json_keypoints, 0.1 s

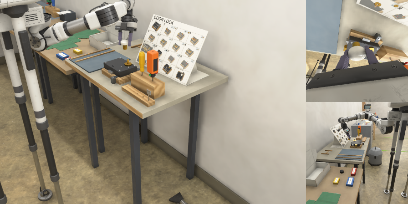R 687 -46 1027, -26 -18 -95, 57 -82 0, 46. Base. Camera -253 -1544 1691, 52 68 -51, 79 -61 0
{"arm": {"points": [718.7, -24.5, 1140.2, 668.1, -19.2, 1026.6, 706.0, -73.8, 1026.6]}, "base": [0.0, 0.0, 0.000]}

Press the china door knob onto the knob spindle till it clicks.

{"arm": {"points": [692.4, -81.4, 1154.0, 644.0, -80.2, 1040.6, 676.1, -126.7, 1040.5]}}
